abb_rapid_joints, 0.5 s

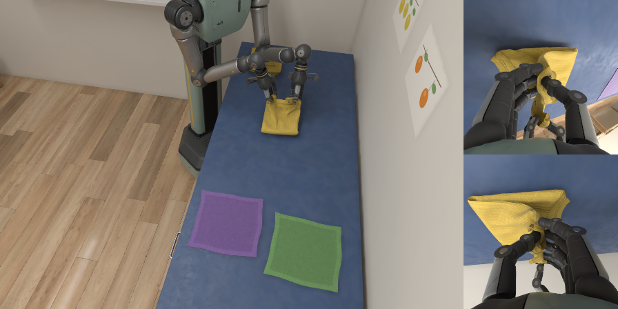R joints 5 -5 -33 120 13 -107 -110, 450 21 894, 24 27 -93, -66 75 5, 3, tips 0 -8 142, 23 5 144, 0 12 147, -23 7 145. L joints 14 -4 -15 112 37 -111 113, 542 104 896, 25 -29 -92, 60 -70 38, 3, tips 0 9 143, 23 -5 145, 0 -12 146, -23 -5 145. Torso joints 748. Base. Camera 1380 -1001 2071, -50 41 -77, 63 78 0
T_ROB_R: MoveAbsJ [4.8,-5.1,-32.7,120.4,13.2,-107.2,-110.3], vmax, fine, tool0;
T_ROB_R: g_MoveTo 2.9;
T_ROB_R: Set_thumb [0.0,-8.3,142.4];
T_ROB_R: Set_index [23.0,5.0,144.4];
T_ROB_R: Set_middle [0.0,12.4,146.5];
T_ROB_R: Set_ring [-23.0,6.8,144.6];
T_ROB_L: MoveAbsJ [14.2,-3.6,-15.0,111.5,37.2,-111.3,112.8], vmax, fine, tool0;
T_ROB_L: g_MoveTo 2.5;
T_ROB_L: Set_thumb [0.0,8.5,142.8];
T_ROB_L: Set_index [23.0,-5.5,144.7];
T_ROB_L: Set_middle [0.0,-11.7,146.4];
T_ROB_L: Set_ring [-23.0,-5.4,144.7];
Set_torso [748.1];
Set_base [0.0,0.0,0.0];

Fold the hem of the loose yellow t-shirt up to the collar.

T_ROB_R: MoveAbsJ [3.2,-5.6,-34.6,116.6,13.0,-105.8,-108.8], vmax, fine, tool0;
T_ROB_R: g_MoveTo 0.0;
T_ROB_R: Set_thumb [0.0,-2.3,139.6];
T_ROB_R: Set_index [23.0,5.0,144.1];
T_ROB_R: Set_middle [0.0,5.0,143.8];
T_ROB_R: Set_ring [-23.0,5.2,143.8];
T_ROB_L: MoveAbsJ [9.6,-4.7,-12.1,112.0,37.8,-107.6,108.1], vmax, fine, tool0;
T_ROB_L: g_MoveTo 0.0;
T_ROB_L: Set_thumb [0.0,1.3,139.6];
T_ROB_L: Set_index [23.0,-3.6,143.9];
T_ROB_L: Set_middle [0.0,-4.2,143.9];
T_ROB_L: Set_ring [-23.0,-5.4,144.0];
Set_base [0.1,-0.2,0.0];
